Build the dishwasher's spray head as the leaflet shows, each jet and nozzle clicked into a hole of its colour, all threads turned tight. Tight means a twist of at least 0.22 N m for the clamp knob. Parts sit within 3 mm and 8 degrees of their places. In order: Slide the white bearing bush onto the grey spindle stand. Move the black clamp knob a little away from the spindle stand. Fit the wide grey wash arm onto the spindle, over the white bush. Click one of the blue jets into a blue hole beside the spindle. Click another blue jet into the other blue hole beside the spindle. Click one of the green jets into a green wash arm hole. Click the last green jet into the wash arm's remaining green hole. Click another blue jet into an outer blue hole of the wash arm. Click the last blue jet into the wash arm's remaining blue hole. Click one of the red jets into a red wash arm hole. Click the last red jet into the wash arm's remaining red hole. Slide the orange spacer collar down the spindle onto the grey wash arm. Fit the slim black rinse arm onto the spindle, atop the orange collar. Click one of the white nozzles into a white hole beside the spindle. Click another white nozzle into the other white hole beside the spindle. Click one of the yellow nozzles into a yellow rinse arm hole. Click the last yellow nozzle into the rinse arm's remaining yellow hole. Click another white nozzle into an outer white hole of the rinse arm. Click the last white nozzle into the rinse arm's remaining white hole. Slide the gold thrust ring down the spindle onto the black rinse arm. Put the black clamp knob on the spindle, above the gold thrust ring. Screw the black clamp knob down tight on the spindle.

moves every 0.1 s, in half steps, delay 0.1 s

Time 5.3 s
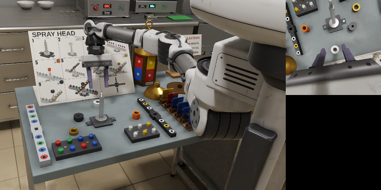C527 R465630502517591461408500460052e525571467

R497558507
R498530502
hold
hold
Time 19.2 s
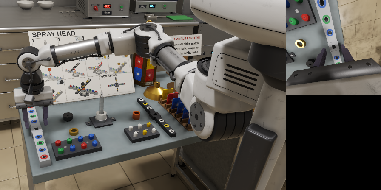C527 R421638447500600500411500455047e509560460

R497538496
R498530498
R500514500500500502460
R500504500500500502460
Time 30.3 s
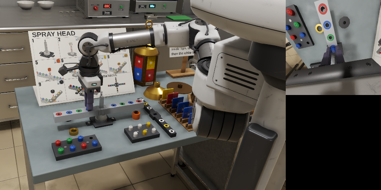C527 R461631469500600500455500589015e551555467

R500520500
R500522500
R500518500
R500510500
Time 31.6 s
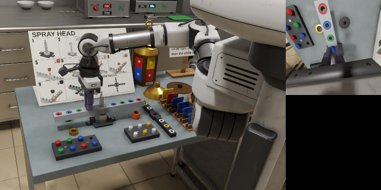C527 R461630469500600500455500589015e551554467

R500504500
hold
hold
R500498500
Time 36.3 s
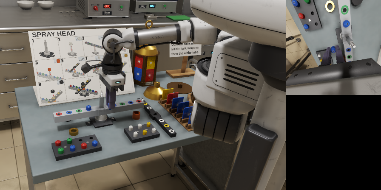C527 R481623466500600500454501589015e571548462

R502516560
R499526531
R497520509
R498508500500500502500
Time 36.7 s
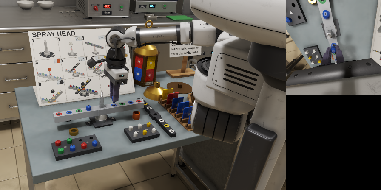C527 R483626480501600500454501589015e571551463

hold
hold
hold
hold
R500508500
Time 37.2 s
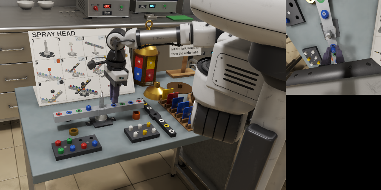C527 R483627480500600500454500589015e571552463

R500518500
R500526500
R500526500
R500522500
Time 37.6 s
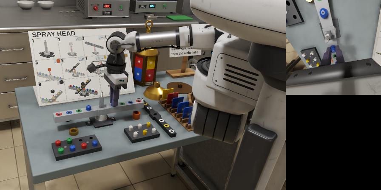C527 R483631480500600500454500589015e571554464

R500518500
R500520500
R500516500
R500508498
R500498498
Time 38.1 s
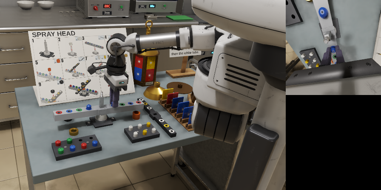C527 R483631480500600500454500589015e571554464

R498492498
R498490500
hold
R500496500
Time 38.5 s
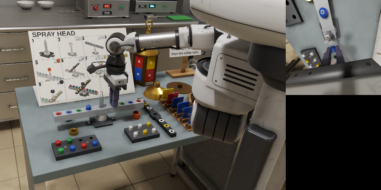C527 R483630480500600500454500589015e570554464

hold
hold
R500502500
R500504500500500500511
hold
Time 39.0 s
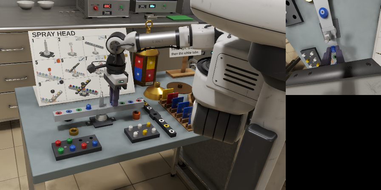C527 R483630480500600500454500589015e571554464

hold
R500500500
R500498500
R500482500
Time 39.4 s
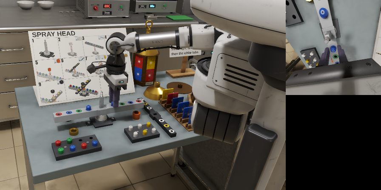C527 R483630480500600500454500589026e571554464

R499462494
R497444472
R495436444
R484446419
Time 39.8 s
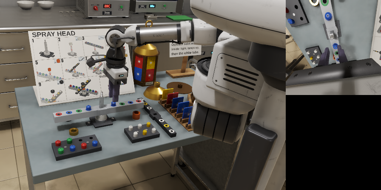C527 R482622476500600500454500589026e571550463

R474464407
R461484403
R452496405
R442510410
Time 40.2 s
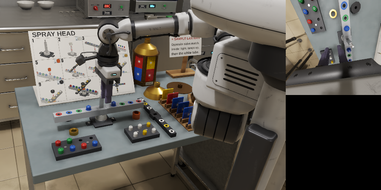C527 R475615455500600500454500589026e565543462

R435522416
R429536427
R427548437
R431562451
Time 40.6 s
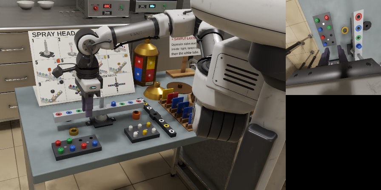C527 R461622440500600500454500589026e546544465

R441572465500500500500
R464566480
R485550492
R498526498
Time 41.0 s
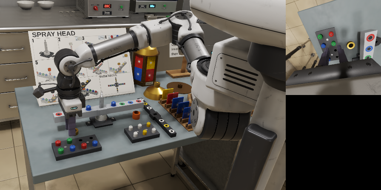C527 R452635434500600500454500589026e534551466

hold
hold
hold
R496520501
R494538501
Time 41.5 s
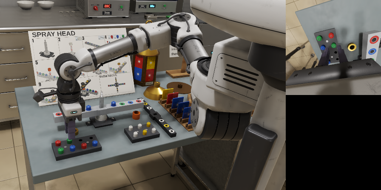C527 R452636434500600500454500589026e534552466

R496538501
R498520500
R500506500
R500502500
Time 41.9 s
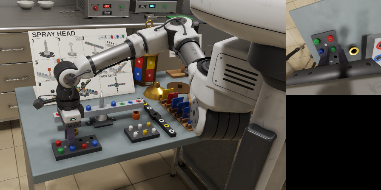C527 R452642435500600500454500589026e532555466

hold
R500500500500500500474
R500500500
hold
hold
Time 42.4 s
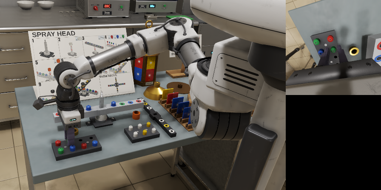C527 R452642435500600500454500589016e532555466

hold
hold
R500496500
R500480500
R501458504
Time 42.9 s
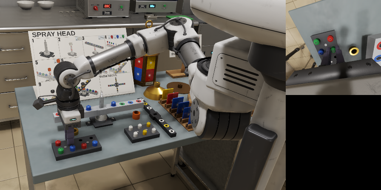C527 R452642435500600500454500589015e532555466

R502434526
R505422552
R506430582
R504450599
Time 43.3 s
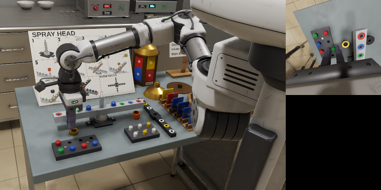C527 R452627444500600500454500589015e539548466

R506470607
R505484601
R503506568
R502524534
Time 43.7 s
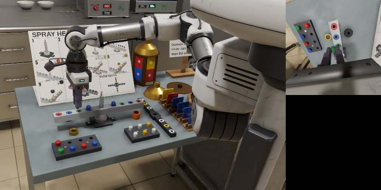C527 R453623463500600500454500589015e543549466

R502524510
hold
R500500500
hold
hold
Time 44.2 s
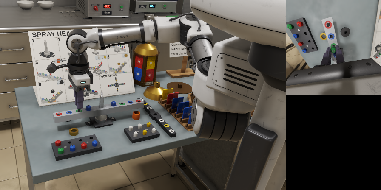C527 R453626465500600500454500589015e543551467

R498506500
R498510500
R498514500
R500516500
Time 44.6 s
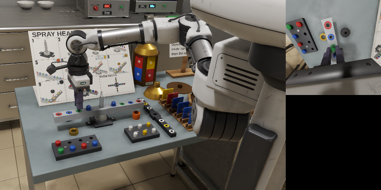C527 R453628465500600500454500589015e542551467

R500520500
R500524500
R500524500
R500522500
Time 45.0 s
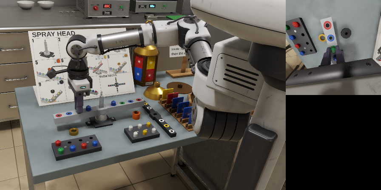C527 R453631465500600500454500589015e542553467

R500522500
R500518500
R500508500
R500496500
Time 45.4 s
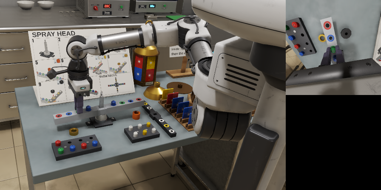C527 R453631465500600501454499589015e542553467

R502490500
R502486500
hold
R500494500
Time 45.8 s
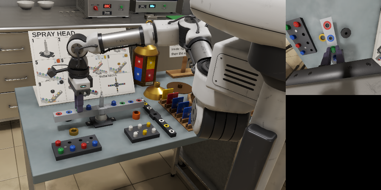C527 R453630465500600500454500589015e543553467

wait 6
R502498500
hold
hold
hold
R500504500
R500508500500500500511
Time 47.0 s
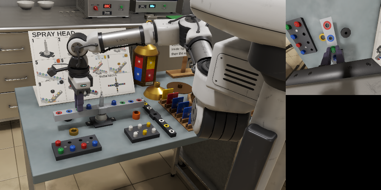C527 R453629465500600500454500589015e543552467

hold
hold
hold
hold
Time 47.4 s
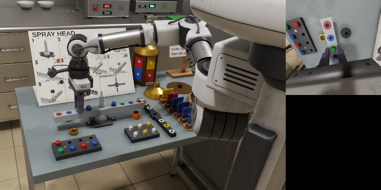C527 R453630465500600500454500589026e543553467

hold
R500498500
R500480500
R499460492
R496450462
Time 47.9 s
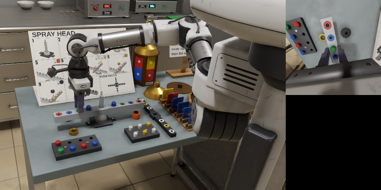C527 R453629465500600500454500589026e543552467

R494456428
R489474400
R489494388
R489512384
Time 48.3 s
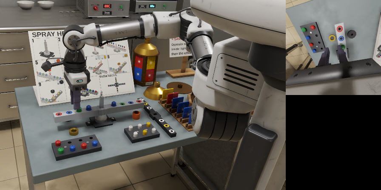C527 R452620452500600500454500589026e541546465

R487526387
R489546396
R491560412
R495562444
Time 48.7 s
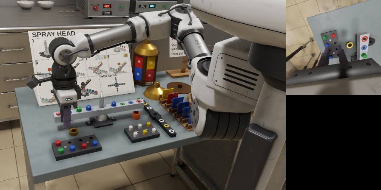C527 R450625429500600500454499589026e531545464

R498552474
R499530492
hold
R500500500
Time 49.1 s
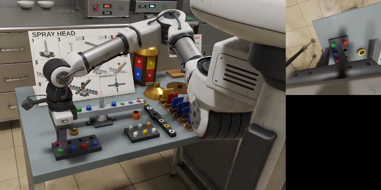C527 R449636422500600500454500589026e525550464

hold
R500502500
R496510501
R494518499
R496526499
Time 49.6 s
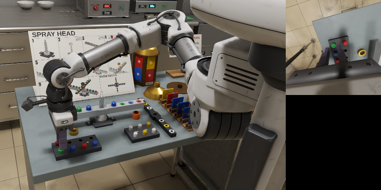C527 R449637422500600500454500589026e525550464

R498528500
R500522500
R500514500
hold
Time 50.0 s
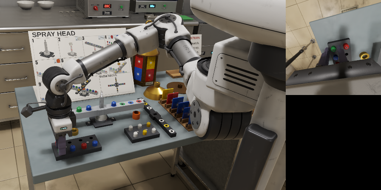C527 R448642421500600500454500589026e523553464

hold
hold
R500500500500500498474
hold
R500500500500500500500
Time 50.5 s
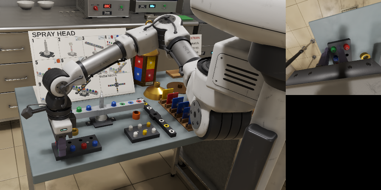C527 R448642421500600500454500589026e523554464

hold
hold
hold
R500490500
